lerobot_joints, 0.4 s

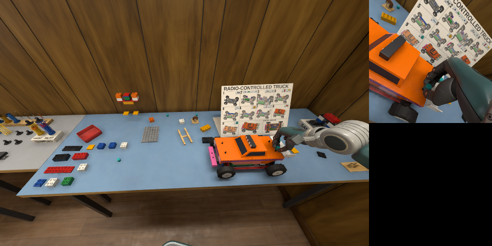R joints 77 80 -78 112 72 -54 22, 530 -312 964, 5 -2 -100, 97 25 4, 8, tips 15 33 124, 24 56 126, 6 57 125, -10 43 56, -22 41 51. Torso joints 667. Base. Camera 134 12 1395, 72 16 -67, 21 -98 0
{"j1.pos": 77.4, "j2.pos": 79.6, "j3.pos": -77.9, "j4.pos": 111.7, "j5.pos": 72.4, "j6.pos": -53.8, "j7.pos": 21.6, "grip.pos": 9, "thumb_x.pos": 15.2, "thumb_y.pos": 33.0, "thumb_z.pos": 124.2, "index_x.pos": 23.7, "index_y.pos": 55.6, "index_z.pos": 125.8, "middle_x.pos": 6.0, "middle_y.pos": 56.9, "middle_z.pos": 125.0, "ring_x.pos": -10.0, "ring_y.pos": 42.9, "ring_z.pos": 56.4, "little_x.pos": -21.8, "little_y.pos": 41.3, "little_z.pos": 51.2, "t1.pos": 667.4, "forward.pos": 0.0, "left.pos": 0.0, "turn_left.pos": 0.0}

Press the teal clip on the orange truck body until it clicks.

{"j1.pos": 76.5, "j2.pos": 79.6, "j3.pos": -78.3, "j4.pos": 111.7, "j5.pos": 71.5, "j6.pos": -52.7, "j7.pos": 22.1, "grip.pos": 0, "thumb_x.pos": 16.5, "thumb_y.pos": 40.3, "thumb_z.pos": 122.4, "index_x.pos": 22.6, "index_y.pos": 51.0, "index_z.pos": 123.5, "middle_x.pos": 5.8, "middle_y.pos": 53.7, "middle_z.pos": 123.6, "ring_x.pos": -10.1, "ring_y.pos": 43.2, "ring_z.pos": 56.3, "little_x.pos": -21.1, "little_y.pos": 40.4, "little_z.pos": 51.9, "t1.pos": 667.4, "forward.pos": 0.0, "left.pos": 0.0, "turn_left.pos": 0.0}
